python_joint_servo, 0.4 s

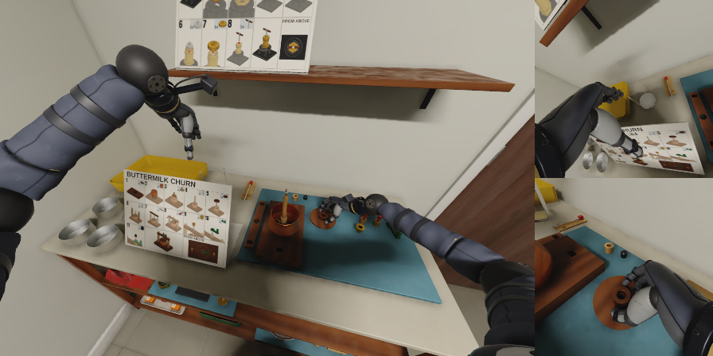R joints 35 58 -49 79 90 -35 10, 590 -330 39, 0 49 -87, 100 0 0, 32, tips 15 14 124, 15 79 125, 6 43 74, -10 40 66, -21 39 60. L joints 93 29 -63 90 60 -98 51, 615 125 405, 0 0 -100, -100 0 0, 96, tips 15 12 123, 21 -106 124, 4 -106 125, -13 -107 122, -28 -104 102. Torso joints 706. Base. Camera 134 -13 649, 77 -12 -63, -15 -99 0
right.servo_j([0.618, 1.008, -0.863, 1.383, 1.564, -0.612, 0.175])
right.gripper.move(0.032)
right.move_thumb(0.015, 0.014, 0.124)
right.move_index(0.015, 0.079, 0.125)
right.move_middle(0.006, 0.043, 0.074)
right.move_ring(-0.010, 0.040, 0.066)
right.move_little(-0.021, 0.039, 0.060)
left.servo_j([1.622, 0.509, -1.095, 1.568, 1.055, -1.707, 0.898])
left.gripper.move(0.096)
left.move_thumb(0.015, 0.012, 0.123)
left.move_index(0.021, -0.106, 0.124)
left.move_middle(0.004, -0.106, 0.125)
left.move_ring(-0.013, -0.107, 0.122)
left.move_little(-0.028, -0.104, 0.102)
torso.move(0.706)
base.move(0.000, 0.000, 0.000)

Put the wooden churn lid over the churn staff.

right.servo_j([0.619, 1.007, -0.864, 1.383, 1.563, -0.614, 0.176])
right.gripper.move(0.022)
right.move_thumb(0.015, 0.022, 0.124)
right.move_index(0.015, 0.072, 0.125)
